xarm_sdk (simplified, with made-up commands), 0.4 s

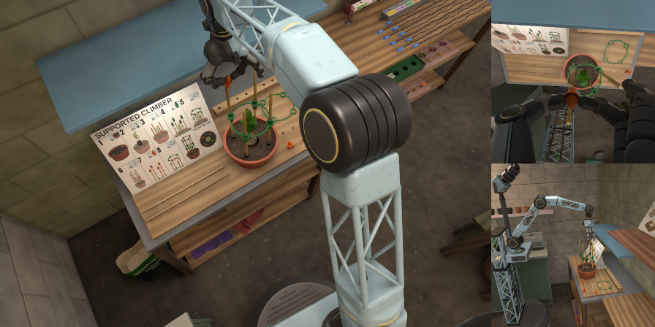R 819 -32 1298, 0 1 -100, 10 -99 -1, 19, tips 0 -24 159, 30 96 176, 0 18 160, -30 95 176. Base. Camera 209 182 2051, 40 -16 -90, -44 -90 -3
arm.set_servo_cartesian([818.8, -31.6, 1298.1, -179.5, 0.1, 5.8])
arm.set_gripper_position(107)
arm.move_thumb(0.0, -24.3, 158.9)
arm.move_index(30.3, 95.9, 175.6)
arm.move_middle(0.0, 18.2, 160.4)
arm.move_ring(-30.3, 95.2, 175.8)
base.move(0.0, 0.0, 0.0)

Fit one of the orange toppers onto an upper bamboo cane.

arm.set_servo_cartesian([835.4, -31.0, 1291.7, -179.8, 4.1, 5.7])
arm.set_gripper_position(24)
arm.move_thumb(0.0, -9.3, 149.8)
arm.move_index(30.3, 96.4, 175.5)
arm.move_middle(0.0, -4.3, 147.0)
arm.move_ring(-30.3, 95.6, 175.5)
base.move(-0.2, 0.0, 0.0)
